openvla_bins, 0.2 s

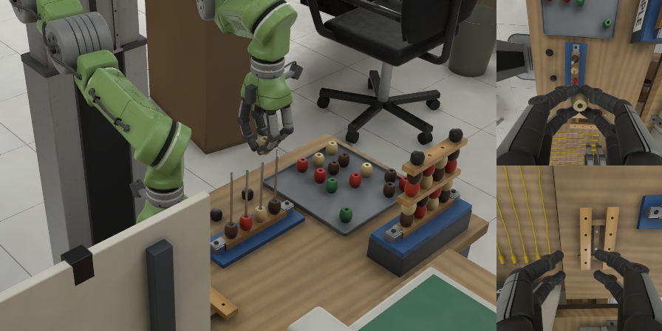R -135 173 1318, -2 82 57, 73 -37 57, 46, tips 18 -31 146, 18 31 147, -18 31 147, -18 -31 147. L 31 -43 1460, -2 83 56, 70 41 -58, 0, tips 18 9 146, 18 -7 145, -18 -7 145, -18 8 146. Base. Camera 1019, 3 -82 -57

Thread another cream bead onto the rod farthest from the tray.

128 128 128 128 128 128 92 128 128 128 128 128 128 128 128 128 128 128 128 101 137 116 129 131 130 0 128 128 128 128 128 128 128 128 128 128 128 128 128 128 128
